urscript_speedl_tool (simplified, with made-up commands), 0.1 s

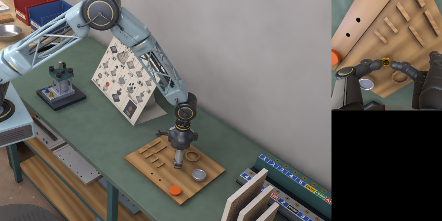R 161 1149 1158, 0 100 0, 4 0 100, 21, tips 0 -24 158, 30 115 165, 0 20 160, -30 115 164. Camera 1187, 6 61 79, 100 -10 0

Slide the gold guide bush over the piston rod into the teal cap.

speedl(in_tool([0.025, 0.014, -0.131, 0.00, 0.00, 0.00]), a=5)
rq_move(245)
set_thumb([0.000, 0.000, 0.000])
set_index([0.000, -0.027, 0.008])
set_middle([0.000, 0.000, 0.000])
set_ring([0.000, -0.026, 0.008])
